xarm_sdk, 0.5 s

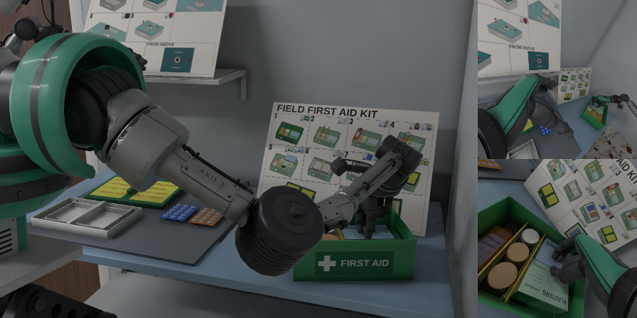R 480 -520 62, -1 2 -100, 91 41 0, 15, tips 15 32 124, 23 62 125, 6 62 125, -10 40 66, -22 39 59. L 438 35 386, -11 -83 -55, -98 17 -7, 96, tips 15 12 123, 21 -106 124, 4 -106 125, -13 -107 122, -28 -104 102. Base. Camera -470 -656 507, 87 39 -29, 41 -91 -1
right.set_servo_cartesian([480.1, -520.0, 62.3, 180.0, -1.0, 114.0])
right.set_gripper_position(130)
right.move_thumb(14.7, 32.1, 123.7)
right.move_index(23.3, 62.0, 124.9)
right.move_middle(6.0, 61.5, 125.0)
right.move_ring(-10.0, 40.2, 65.7)
right.move_little(-21.7, 39.4, 59.2)
left.set_servo_cartesian([438.2, 34.5, 386.4, -172.8, -56.3, -105.8])
left.set_gripper_position(850)
left.move_thumb(15.0, 12.0, 123.1)
left.move_index(21.1, -105.6, 124.2)
left.move_middle(4.0, -106.2, 125.3)
left.move_ring(-12.6, -106.9, 121.5)
left.move_little(-28.1, -104.4, 102.2)
base.move(0.0, 0.0, 0.0)

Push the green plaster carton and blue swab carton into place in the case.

right.set_servo_cartesian([476.0, -523.1, 61.6, 175.1, -0.9, 114.1])
right.set_gripper_position(163)
right.move_thumb(15.7, 29.3, 124.8)
right.move_index(23.4, 62.2, 124.9)
right.move_middle(6.8, 62.2, 125.2)
right.move_ring(-10.0, 40.5, 65.6)
right.move_little(-21.4, 39.5, 59.3)
left.set_servo_cartesian([438.5, 34.3, 386.2, -172.9, -56.3, -105.8])
